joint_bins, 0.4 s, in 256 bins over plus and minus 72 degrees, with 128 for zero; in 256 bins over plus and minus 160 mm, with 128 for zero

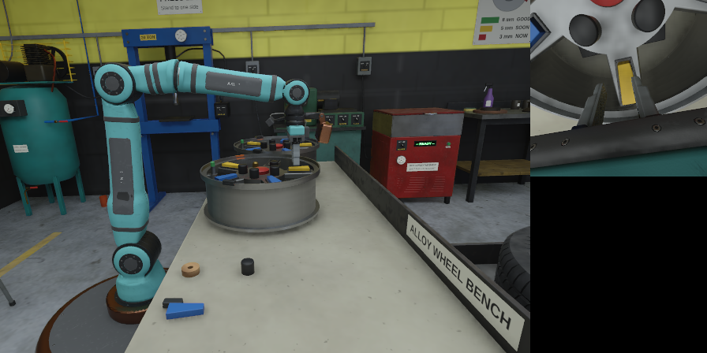R joints 57 -2 101 0 80 2, 378 -487 184, 0 0 -100, 85 52 0, 36. Base. Camera -564 -932 435, 82 50 -28, 51 -86 -3

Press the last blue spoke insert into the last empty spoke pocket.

143 122 132 128 130 113 98 128 128 128
